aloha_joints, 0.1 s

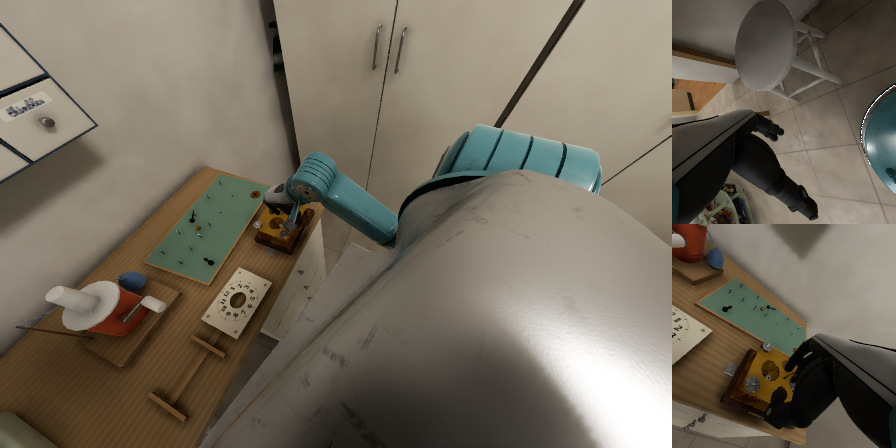R joints 2 20 -1 134 14 -90 15, 404 -268 880, 0 0 -100, 100 -1 0, 19, tips 17 23 107, 17 71 108, 6 44 74. L joints -17 36 -34 101 7 -83 80, 103 306 611, -64 -10 -77, -52 -68 51, 96, tips 15 12 123, 21 -106 124, 4 -106 125. Torso joints 320. Base. Camera 103 -59 1364, 31 -46 -83, -83 -56 0
[-0.295, 0.636, -0.601, 1.766, 0.125, -1.447, 1.399, 1.00, 0.015, 0.012, 0.123, 0.021, -0.106, 0.124, 0.004, -0.106, 0.125, 0.027, 0.348, -0.012, 2.336, 0.241, -1.567, 0.256, 0.20, 0.017, 0.023, 0.107, 0.017, 0.071, 0.108, 0.006, 0.044, 0.074, 0.320, 0.000, 0.000, 0.000]

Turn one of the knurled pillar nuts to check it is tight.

[-0.295, 0.636, -0.601, 1.767, 0.125, -1.447, 1.399, 1.00, 0.015, 0.012, 0.123, 0.021, -0.106, 0.124, 0.004, -0.106, 0.125, 0.013, 0.369, -0.038, 2.317, 0.315, -1.514, 0.185, 0.20, 0.017, 0.023, 0.107, 0.018, 0.072, 0.108, 0.006, 0.044, 0.074, 0.320, 0.000, 0.000, 0.000]
